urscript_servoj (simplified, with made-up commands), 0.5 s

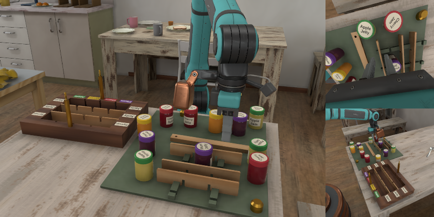R joints -26 16 91 0 73 107, 731 327 97, 0 0 -100, 99 17 0, 26. Camera 1388 471 467, -82 -40 -42, -44 90 -1
servoj([-0.4547, 0.2738, 1.5905, -0.0002, 1.2734, 1.8589])
rq_move(194)

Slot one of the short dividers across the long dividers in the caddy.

servoj([-0.4530, 0.2860, 1.6356, -0.0006, 1.2174, 1.8660])
